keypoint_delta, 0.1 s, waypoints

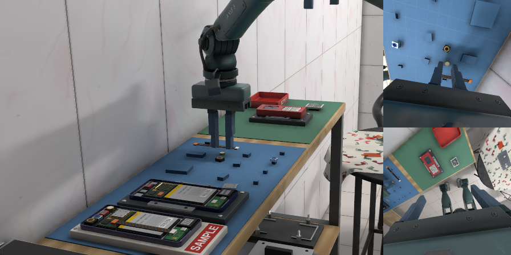R 301 100 1353, 0 100 0, 67 0 75, 110. L 47 355 1102, -1 100 0, -91 0 42, 21. Camera 382, -1 28 96, 100 4 0

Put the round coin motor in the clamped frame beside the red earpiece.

R500500500 L499501500502500500502500500
